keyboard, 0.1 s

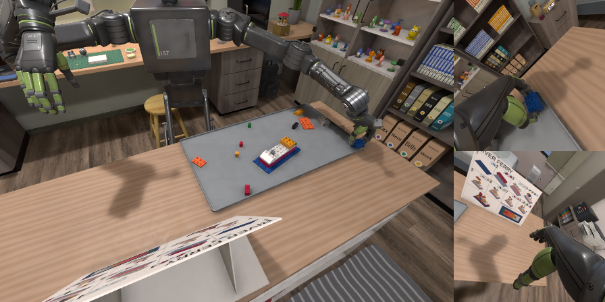R -395 275 463, 0 100 0, 17 0 -99, 96, tips 15 -12 123, 21 106 124, 4 106 125, -13 107 122, -28 104 102. L 536 559 619, 0 100 0, -97 0 -26, 42, tips 17 -21 124, 23 -79 126, 6 -77 126, -10 -40 59, -21 -40 54. Base. Camera 1390, 1 71 70, 100 -1 0

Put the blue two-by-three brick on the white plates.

R> a1 L> a8 r13 s1 e2 x15
